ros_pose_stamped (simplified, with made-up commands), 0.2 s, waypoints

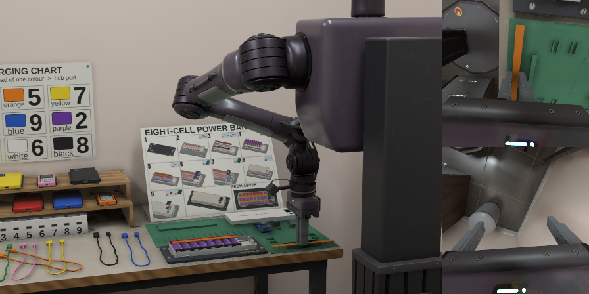R 559 -333 173, 0 0 -100, 90 43 0, 110. L 295 46 23, 0 0 -100, 100 -1 0, 11. Base. Camera -1245 680 576, 95 -26 -18, -27 -96 -1
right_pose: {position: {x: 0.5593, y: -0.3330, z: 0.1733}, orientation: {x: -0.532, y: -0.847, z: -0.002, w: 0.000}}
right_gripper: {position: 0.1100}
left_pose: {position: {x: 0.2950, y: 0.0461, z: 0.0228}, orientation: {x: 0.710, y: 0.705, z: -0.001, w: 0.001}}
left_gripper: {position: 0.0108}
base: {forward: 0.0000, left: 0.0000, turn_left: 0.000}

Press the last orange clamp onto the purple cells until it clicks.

right_pose: {position: {x: 0.5592, y: -0.3329, z: 0.1734}, orientation: {x: -0.531, y: -0.847, z: -0.002, w: 0.000}}
left_pose: {position: {x: 0.2951, y: 0.0461, z: 0.0229}, orientation: {x: 0.710, y: 0.705, z: -0.001, w: 0.001}}
left_gripper: {position: 0.0000}
